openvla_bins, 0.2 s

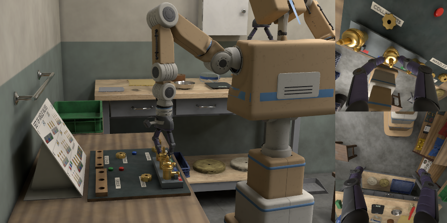R 466 -329 2095, 0 97 23, -95 6 -29, 126, tips 0 -74 146, 0 74 147. L -15 155 1558, -1 97 23, -63 -18 75, 32, tips 0 25 145, 0 -23 146. Base. Camera 609, 1 -97 -23

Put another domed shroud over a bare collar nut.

128 128 128 128 128 128 255 128 128 128 128 128 128 128 128 128 128 128 128 91 128 131 128 128 124 128 128 128 128
